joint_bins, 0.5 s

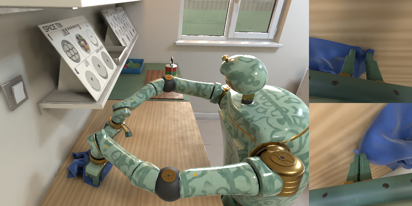R joints 118 14 -112 66 -113 74 -126, 729 -104 33, 38 0 -93, 32 94 13, 2. L joints 101 10 -78 50 104 -101 54, 722 100 15, 17 -5 -98, 27 96 0, 22. Torso joints 151. Base. Camera 480 656 676, 3 -88 -47, -100 -4 2

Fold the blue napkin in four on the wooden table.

128 128 128 128 128 128 128 2 128 126 128 123 129 127 126 42 128 128 128 128
